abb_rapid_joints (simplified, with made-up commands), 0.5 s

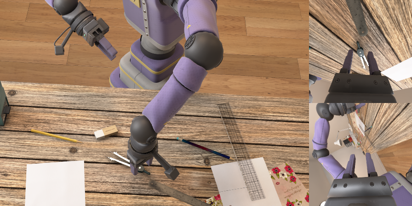R joints 67 40 -70 130 -90 37 -99, 270 80 173, -8 93 -35, -17 -36 -92, 26. L joints -48 135 10 89 127 -42 95, 379 325 31, 0 1 -100, 100 -8 0, 36. Torso joints 259. Camera 784 704 1123, -43 -38 -82, -73 69 6
T_ROB_R: MoveAbsJ [66.6,40.4,-69.5,130.1,-90.3,36.7,-98.6], v10, fine, tool0;
T_ROB_R: g_MoveTo 25.8;
T_ROB_L: MoveAbsJ [-47.6,135.4,9.6,88.8,127.5,-42.0,95.0], v10, fine, tool0;
T_ROB_L: g_MoveTo 36.0;
Set_torso [259.2];

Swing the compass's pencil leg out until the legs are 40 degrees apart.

T_ROB_L: MoveAbsJ [-51.9,135.6,10.9,87.0,127.3,-39.7,94.9], v40, fine, tool0;
